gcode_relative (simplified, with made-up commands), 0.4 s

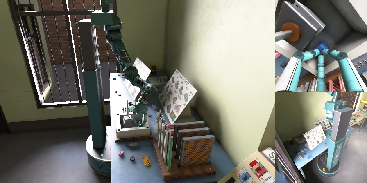R 259 -502 817, -4 -13 -99, 95 29 -8, 7, tips 0 -14 152, 11 6 152, -8 4 152. Base. Camera 206 -1517 1565, 3 89 -44, 100 -4 -1

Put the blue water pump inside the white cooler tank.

G91 G1 X-0.1 Y-0.4 Z19.0 A0.0 B0.0 C0.0 S12.1
M100 (thumb) 0.0 -0.3 -0.7
M100 (middle) -2.7 1.6 -0.1
